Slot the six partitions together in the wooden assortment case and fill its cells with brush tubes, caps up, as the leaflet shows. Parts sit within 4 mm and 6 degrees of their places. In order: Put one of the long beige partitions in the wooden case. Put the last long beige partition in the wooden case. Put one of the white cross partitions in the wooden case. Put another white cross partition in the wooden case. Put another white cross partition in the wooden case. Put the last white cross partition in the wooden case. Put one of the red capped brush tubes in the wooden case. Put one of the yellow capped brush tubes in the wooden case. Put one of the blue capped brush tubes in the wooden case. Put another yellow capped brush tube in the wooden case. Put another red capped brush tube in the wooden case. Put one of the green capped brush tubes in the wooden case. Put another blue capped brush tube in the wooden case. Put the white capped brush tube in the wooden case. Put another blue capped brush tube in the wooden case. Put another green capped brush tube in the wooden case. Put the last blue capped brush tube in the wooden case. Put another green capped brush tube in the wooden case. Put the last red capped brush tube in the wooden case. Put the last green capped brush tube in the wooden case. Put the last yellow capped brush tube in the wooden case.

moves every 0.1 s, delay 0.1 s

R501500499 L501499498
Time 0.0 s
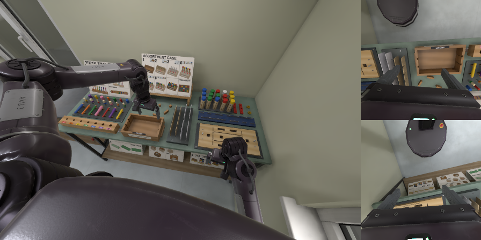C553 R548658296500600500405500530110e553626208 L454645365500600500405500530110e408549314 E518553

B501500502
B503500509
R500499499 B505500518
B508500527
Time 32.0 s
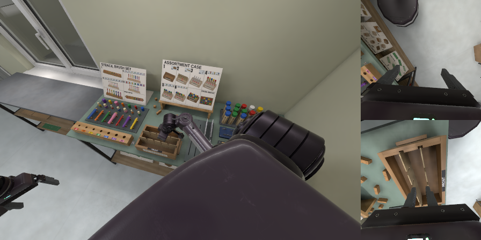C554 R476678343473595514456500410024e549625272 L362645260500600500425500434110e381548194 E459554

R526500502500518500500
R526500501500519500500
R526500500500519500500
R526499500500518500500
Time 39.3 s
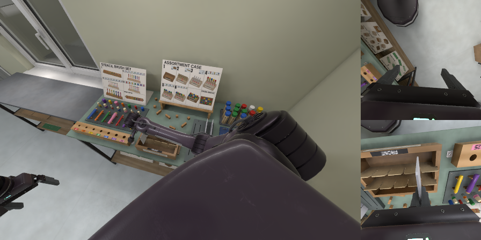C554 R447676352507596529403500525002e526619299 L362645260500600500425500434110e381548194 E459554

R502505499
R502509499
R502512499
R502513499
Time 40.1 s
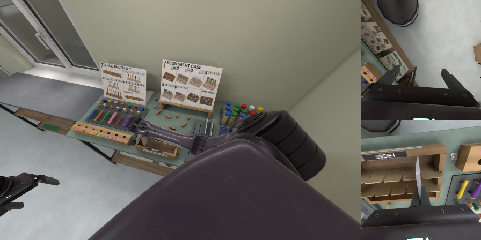C554 R447686351508596528403500525002e525619298 L362645260500600500425500434110e381548194 E459554

R502515500
R501516500e494497504
R501517499
R502517500
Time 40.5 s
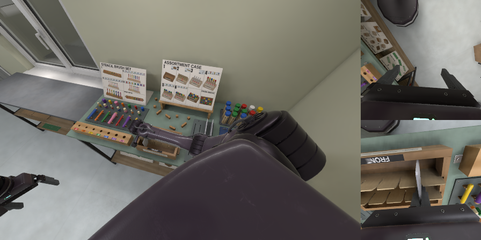C554 R447693352508595529403500526002e523618299 L362645260500600500425500434110e381548194 E459554

R502514500
R501510499
R501505499
hold
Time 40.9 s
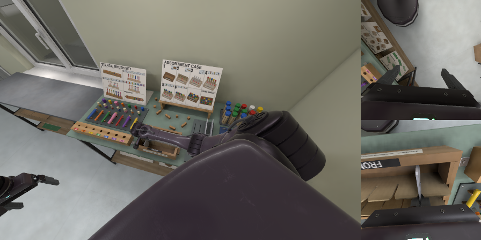C554 R447699351508596528403500526002e522617299 L362645260500600500425500434110e382548194 E459554

hold
hold
R501499500
hold
hold
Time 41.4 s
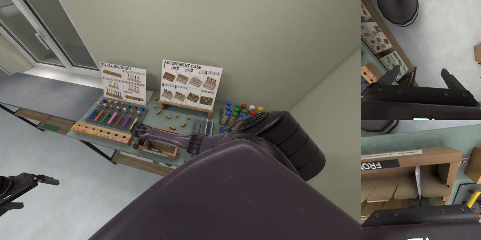C554 R447698352508596528403500525002e521617299 L362645260500600500425500434110e381548194 E459554

hold
R502500500500500500522
hold
hold
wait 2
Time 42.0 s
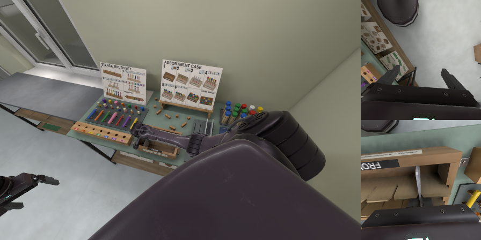C554 R447699352508596528403500525024e521617299 L362645260500600500425500434110e382548194 E459554

hold
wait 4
R502499500
R502498500
hold
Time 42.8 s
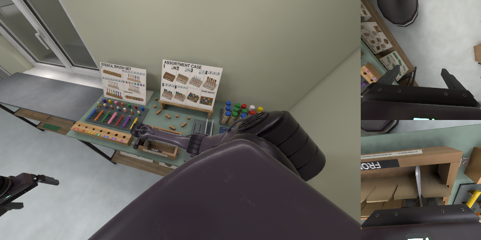C554 R447699352508596528403500525024e522617299 L362645260500600500425500434110e382548194 E459554

hold
R502492500
R502483499
R502470499
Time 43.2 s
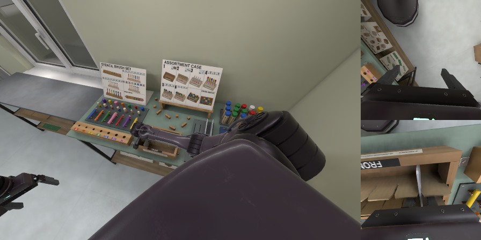C554 R447696352508596528403500525024e523618299 L362645260500600500425500434110e382548194 E459554

R503461500
R507462504
R514471507
R526482515
